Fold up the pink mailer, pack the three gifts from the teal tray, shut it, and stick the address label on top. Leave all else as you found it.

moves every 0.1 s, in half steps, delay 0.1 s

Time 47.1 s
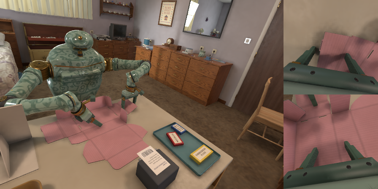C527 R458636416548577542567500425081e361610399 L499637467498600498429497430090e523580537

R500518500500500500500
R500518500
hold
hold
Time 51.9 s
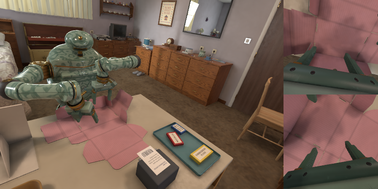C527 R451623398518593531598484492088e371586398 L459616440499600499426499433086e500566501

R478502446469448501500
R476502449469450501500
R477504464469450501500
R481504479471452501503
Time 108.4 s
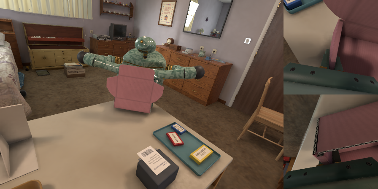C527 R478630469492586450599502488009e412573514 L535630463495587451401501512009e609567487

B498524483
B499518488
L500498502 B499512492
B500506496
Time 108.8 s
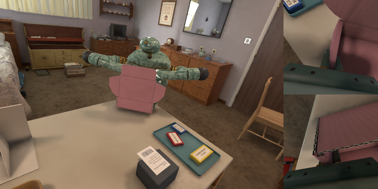C527 R482630471490586451598502482009e418573520 L539630462492587451402501517009e614567482

B501505495
B503512487
B507524475
B511535464
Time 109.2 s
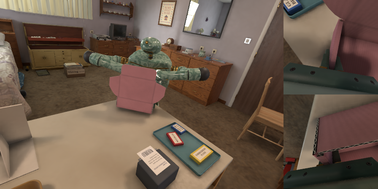C527 R482630472489586451598501480009e420573522 L539630462491587451402501520009e614567480

B514544454
B517551446
B519557440
B520560437
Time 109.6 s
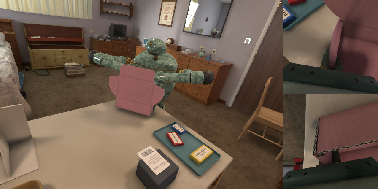C527 R482630471482586453595501467009e427573529 L537630454485587453405501532009e614567462

B520561436
B519559438
B518555442
B516549449
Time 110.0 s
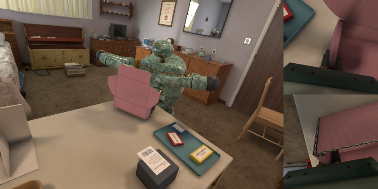C527 R482630471474586457587501450009e438573538 L533630443476587457413501549009e610567437

B513539459
B509530468
B505519481
B502508492
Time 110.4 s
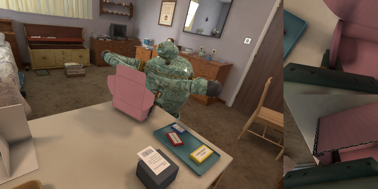C527 R481630470469586461580502439009e447573543 L528630436471587460420501560009e604567420

hold
hold
hold
R502500500500500500500 L502500500500500500500
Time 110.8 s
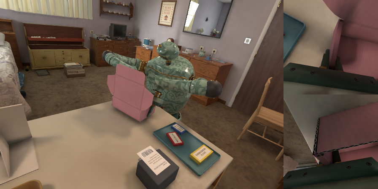C527 R481630470468586461579501438009e448573543 L527630436470587460421501561009e603567419

R500510502 L500510500
R500520502502502500500 L500518500498500500500
R502522502 L502522500
R502520502 L502520502
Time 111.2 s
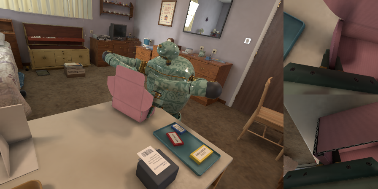C527 R481633470468587461579502438009e448574543 L528632436470587461421501561009e603568418

R500514502 L502514502
R500512500500502500508 L502512500498500500508
R500512500 L502512500
hold
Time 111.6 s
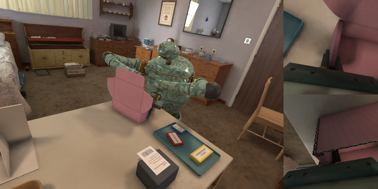C527 R481635470468587462578501438011e448575542 L528634436471587461421501561011e602570418

hold
hold
hold
R500494502497500504509 L502494500494500501509
R501476504497500504515 L502476502494500501515
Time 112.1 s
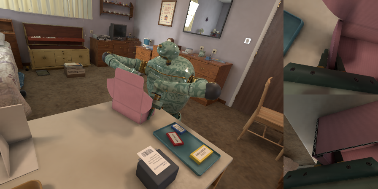C527 R481635470469587463578501438017e448575542 L528635436471588462421501561018e602570418

R507450509 L505450507
R512432516 L512432516
R517418521 L517416521
R517412523 L519408519502496502500
